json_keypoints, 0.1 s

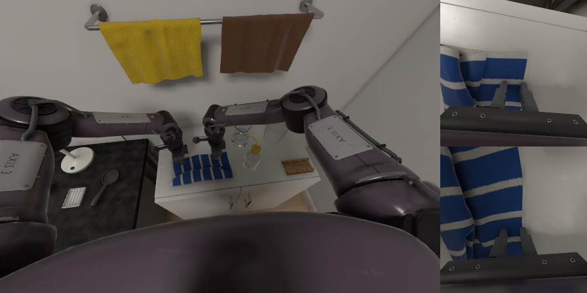R 503 -30 365, 0 0 -100, 100 1 0, 23. L 494 145 364, 0 0 -100, 99 10 0, 23. Base. Camera 125 -8 1041, 54 -6 -84, -11 -99 0
{"right": {"points": [503.1, -30.8, 484.5, 481.4, -30.6, 364.5, 524.8, -30.1, 364.5]}, "left": {"points": [493.9, 145.6, 484.5, 515.2, 147.7, 364.4, 472.0, 143.2, 364.5]}, "base": [0.0, 0.0, 0.000]}

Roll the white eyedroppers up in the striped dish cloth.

{"right": {"points": [503.1, -30.9, 482.8, 481.2, -30.6, 362.9, 524.5, -30.1, 362.8]}, "left": {"points": [494.4, 146.2, 482.0, 515.1, 148.3, 361.9, 471.9, 143.8, 362.2]}, "base": [-0.1, 0.0, 0.000]}
